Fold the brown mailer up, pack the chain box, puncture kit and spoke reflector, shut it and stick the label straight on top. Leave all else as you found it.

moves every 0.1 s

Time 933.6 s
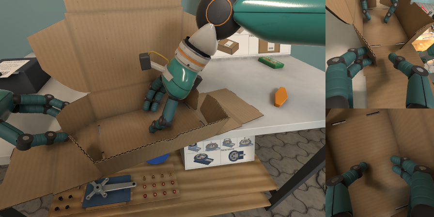C540 R491561317452588500486492599050t500465645i512530646m488534646e586503284 L449556306583552518521500402038t500527645i512466647m488477644e389524222 E492539

Rt500504500i500501500m500496500 Lt500520502i500488500m500478503
R500501501500500500500m500497500 L500501501i500479501
Li500484500
Ri500501500 Li500490500
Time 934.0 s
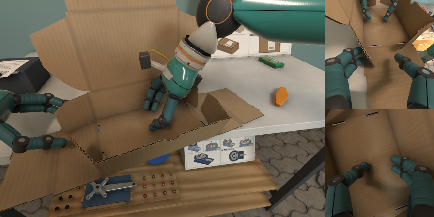C540 R492561317452588499485493599046t500468645i512530646m488533647e586503284 L449556306583553518521500402062t500540645i512459646m488462647e389524221 E492539

R500501499 L500500500
Li500499500
Rt500496501i500503500m500503500 Li500503500
Li500506500
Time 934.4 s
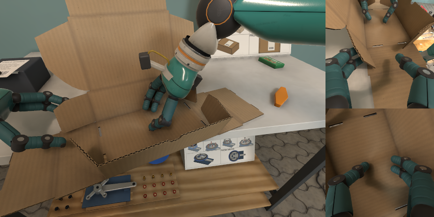C540 R491561317452588500486492599046t500469645i512531646m488531646e586503284 L449555306583553518521500402069t500542645i512453646m488459646e389524221 E492539

Li500506500
hold
Rt500499500 Li500504501
Rt500499500
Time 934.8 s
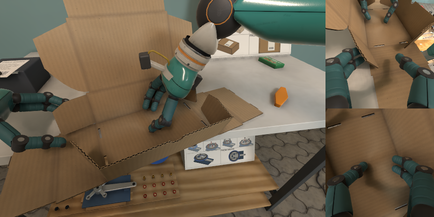C540 R491561317452587500486492599051t500466645i512533646m488534646e586503284 L449555306583553518521500402066t500542645i512458646m488459646e389524221 E492539

R503501501t500499500 L497500499t500506500i500497501m500494500
R510497505 L487497496t500515500i500485500m500485500
R515496508500501499500 L478494493500499500500t500521500i500477499m500478500
R512503507 L476493488501498502500t500525500i500474499m500475500
